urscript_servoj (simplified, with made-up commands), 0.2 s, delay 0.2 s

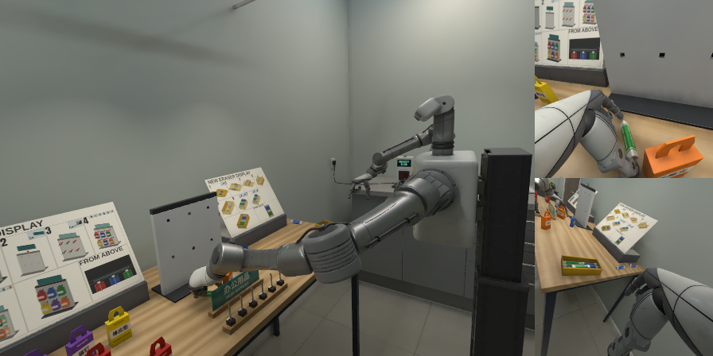R joints 45 114 -63 120 137 -25 -35, 482 -473 127, 5 20 -98, 86 49 15, 61, tips 10 -2 134, 16 104 135, 7 47 80, -11 43 71. L joints 35 79 -54 91 58 -29 78, 697 530 21, 23 -42 -88, -85 -52 3, 55, tips 11 -3 134, 16 -100 136, 7 -47 80, -11 -43 71. Torso joints 698. Base. Camera 1 1124 553, 57 -81 -17, -82 -56 -7
right: servoj([0.7892, 1.9814, -1.1079, 2.0984, 2.3835, -0.4373, -0.6026])
right: rq_move(105)
right: set_thumb([0.010, -0.002, 0.134])
right: set_index([0.016, 0.104, 0.135])
right: set_middle([0.007, 0.047, 0.080])
right: set_ring([-0.011, 0.043, 0.071])
left: servoj([0.6189, 1.3715, -0.9428, 1.5856, 1.0045, -0.5127, 1.3683])
left: rq_move(121)
left: set_thumb([0.011, -0.003, 0.134])
left: set_index([0.016, -0.100, 0.136])
left: set_middle([0.007, -0.047, 0.080])
left: set_ring([-0.011, -0.043, 0.071])
set_torso([0.698])
set_base([0.000, 0.000, 0.0000])

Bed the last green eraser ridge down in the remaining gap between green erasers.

right: servoj([0.7890, 1.9807, -1.1076, 2.0984, 2.3820, -0.4372, -0.6012])
right: rq_move(104)
right: set_index([0.016, 0.104, 0.136])
left: servoj([0.6140, 1.3556, -0.9411, 1.5778, 0.9859, -0.5116, 1.3769])
left: rq_move(131)
left: set_thumb([0.011, -0.007, 0.134])
left: set_index([0.016, -0.096, 0.136])
left: set_middle([0.007, -0.047, 0.079])
left: set_ring([-0.011, -0.043, 0.070])
set_base([0.000, 0.000, 0.0002])
